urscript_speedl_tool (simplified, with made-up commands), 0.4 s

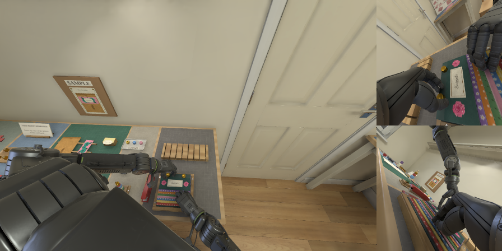R -52 700 214, -43 76 48, -51 -65 57, 0, tips 8 35 101, 17 37 103, 3 42 106, -10 42 102, -23 40 92. L -94 688 318, 1 100 -1, -87 0 -49, 22, tips 13 -22 105, 20 -57 105, 6 -57 106, -8 -34 56, -17 -33 50. Base. Head 33 46. Camera 739, 0 72 69, 100 0 0

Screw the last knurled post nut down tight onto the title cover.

right: speedl(in_tool([0.001, 0.000, -0.001, 0.00, 0.00, 0.00]), a=5)
right: rq_move(255)
right: set_thumb([0.000, 0.005, -0.002])
right: set_index([0.000, 0.000, 0.000])
right: set_middle([0.000, 0.000, 0.000])
right: set_ring([0.000, 0.000, 0.000])
right: set_little([0.000, 0.000, 0.000])
left: speedl(in_tool([-0.007, 0.007, -0.002, 0.00, -0.01, -1.69]), a=5)
left: rq_move(212)
left: set_thumb([0.000, -0.012, 0.000])
left: set_index([0.000, 0.008, 0.001])
left: set_middle([0.000, 0.011, 0.000])
left: set_ring([0.000, 0.000, 0.000])
left: set_little([0.000, 0.000, 0.000])
set_base([0.000, 0.000, 0.000])
set_head([0.00, 0.00])
